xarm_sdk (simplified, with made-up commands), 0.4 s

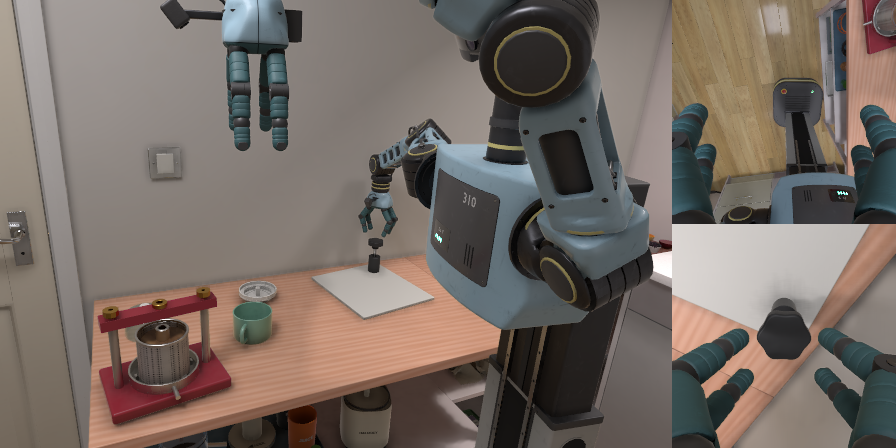R -24 -768 960, 0 0 -100, 70 -72 0, 52, tips 19 -34 131, 19 34 131, -19 34 131, -19 -34 131. L 456 123 1414, 0 0 -100, 0 -100 0, 112, tips 19 66 131, 19 -66 131, -19 -66 131, -19 66 131. Base. Camera 505 669 1490, -25 -91 -32, -97 24 5
right.set_servo_cartesian([-23.7, -768.3, 960.2, 179.9, -0.1, 44.1])
right.set_gripper_position(395)
right.move_thumb(18.6, -34.2, 131.2)
right.move_index(18.6, 33.9, 131.1)
right.move_middle(-18.6, 33.8, 131.3)
right.move_ring(-18.6, -34.0, 130.8)
left.set_servo_cartesian([456.1, 122.6, 1414.1, -179.9, 0.1, 0.1])
left.set_gripper_position(850)
left.move_thumb(18.6, 66.1, 131.0)
left.move_index(18.6, -66.1, 131.0)
left.move_middle(-18.6, -66.1, 131.0)
left.move_ring(-18.6, 66.1, 131.0)
base.move(0.0, 0.0, 0.0)

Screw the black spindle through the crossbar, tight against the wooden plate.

right.set_servo_cartesian([-21.7, -767.0, 929.4, 180.0, -0.1, 41.8])
right.move_thumb(18.6, -34.3, 131.2)
right.move_index(18.6, 34.2, 131.1)
right.move_middle(-18.6, 33.6, 131.3)
right.move_ring(-18.6, -34.3, 130.9)
left.set_servo_cartesian([456.1, 122.6, 1414.0, -179.9, 0.1, 0.1])
base.move(-0.1, 0.0, 0.0)
